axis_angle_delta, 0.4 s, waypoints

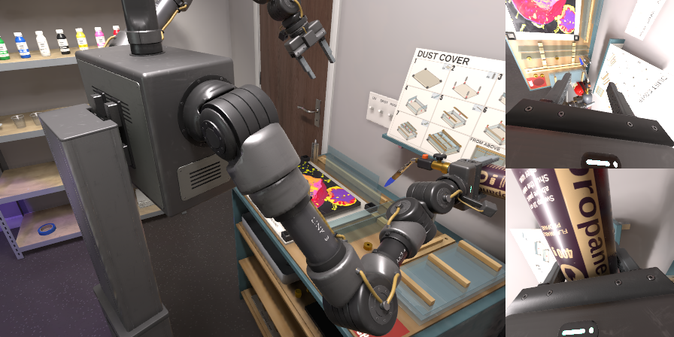R 655 -510 1172, 96 -28 1, -4 -17 -99, 73. L 579 -31 1383, 41 -37 -83, 80 -29 53, 66. Base. Camera -233 -652 1588, 57 67 -48, 75 -66 -3

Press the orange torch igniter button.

right position: 0.0 0.2 0.4; rotation: -0.96 0.27 0.03 0.7; gripper: 6.4
left position: -0.1 0.2 0.0; rotation: -0.55 -0.82 0.13 0.1
base: 0.0 0.0 0.0
